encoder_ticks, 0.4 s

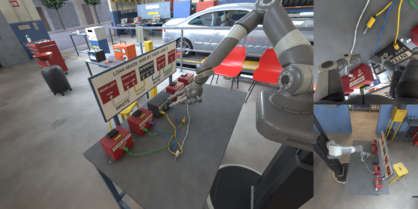R joints 65 54 64 133 -119 51 23, 538 -79 107, 37 -8 -93, 73 64 24, 24, tips 0 -25 158, 30 125 157, 0 23 160, -30 125 157. Torso joints 865. Base. Camera 286 685 679, 44 -69 -58, -87 -49 -8
2792,2664,2780,3566,690,2628,2310,24,0,-25,158,30,125,157,0,23,160,-30,125,157,865,0,0,2048

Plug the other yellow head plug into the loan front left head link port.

2669,2744,2775,3477,872,2730,2327,25,0,-25,158,30,125,157,0,23,160,-30,125,157,867,0,0,2048
